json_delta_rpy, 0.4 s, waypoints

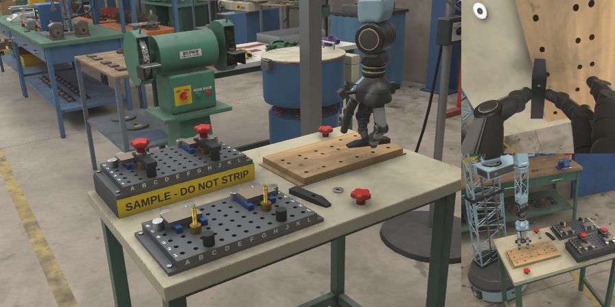R 553 -120 82, 4 -2 -100, 79 -61 4, 19, tips 0 -22 175, 30 96 176, 0 20 177, -30 96 176. Camera -29 1169 570, 60 -72 -35, -78 -63 -6

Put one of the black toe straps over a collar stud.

{"arm": {"position": {"x": 9.9, "y": 101.3, "z": 20.4}, "rotation": {"roll": 0.2, "pitch": 0.3, "yaw": -17.7}, "grip": 0.03, "thumb": {"thumb_x": 0.0, "thumb_y": 23.7, "thumb_z": -10.9}, "index": {"index_x": 0.0, "index_y": -0.6, "index_z": 0.2}, "middle": {"middle_x": 0.0, "middle_y": -35.9, "middle_z": -17.9}, "ring": {"ring_x": 0.0, "ring_y": -0.4, "ring_z": 0.1}}}
